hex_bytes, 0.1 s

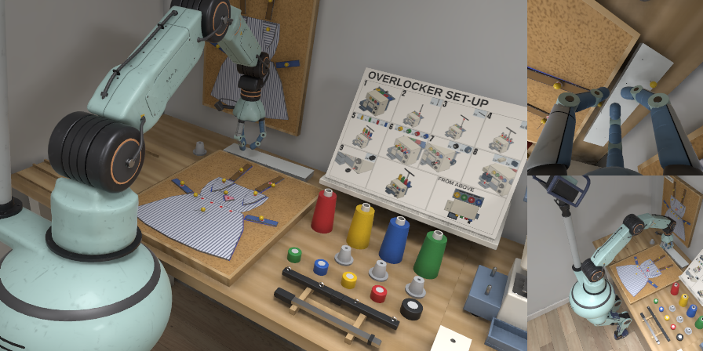R 6 623 1292, 0 100 -1, 53 1 85, 20, tips 0 -18 146, 16 9 147, -16 9 147. Base. Camera 668, 5 49 87, 100 -9 0

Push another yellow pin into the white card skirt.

88F8A9803800800800DB1800800800800800800800800800800800800
